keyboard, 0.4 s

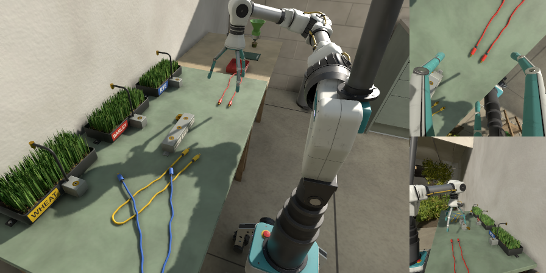R 122 523 1016, -6 100 -6, 96 4 -27, 175, tips 0 -96 200, 83 48 200, -83 48 200. Base. Camera 666, 1 65 76, 100 -2 0

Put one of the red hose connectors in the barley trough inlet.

> d12 f4 w13 i2 e1 l2
